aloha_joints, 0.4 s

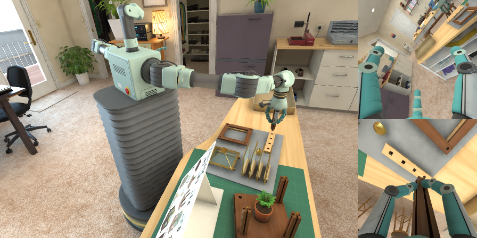R joints 83 63 -94 66 -117 95 123, 508 -548 128, 0 0 -100, 86 51 0, 14, tips 0 -8 145, 16 9 146, -16 8 146. L joints 46 99 -67 118 3 41 122, 420 326 335, 57 -81 -13, -79 -50 -36, 142, tips 0 82 147, 71 -41 147, -71 -41 147. Torso joints 336. Base. Camera -418 -973 740, 49 69 -52, 79 -61 -7
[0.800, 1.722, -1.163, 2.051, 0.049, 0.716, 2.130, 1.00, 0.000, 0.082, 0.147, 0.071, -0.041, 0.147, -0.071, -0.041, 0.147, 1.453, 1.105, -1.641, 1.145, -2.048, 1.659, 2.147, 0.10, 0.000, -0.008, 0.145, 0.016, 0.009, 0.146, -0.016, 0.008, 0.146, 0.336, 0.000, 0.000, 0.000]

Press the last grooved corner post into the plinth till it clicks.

[0.799, 1.720, -1.162, 2.049, 0.047, 0.715, 2.133, 1.00, 0.000, 0.082, 0.147, 0.071, -0.041, 0.147, -0.071, -0.041, 0.147, 1.601, 1.393, -1.676, 1.479, -2.126, 1.805, 1.769, 0.00, 0.000, -0.001, 0.142, 0.004, 0.004, 0.141, -0.004, 0.004, 0.141, 0.336, 0.000, 0.000, 0.000]
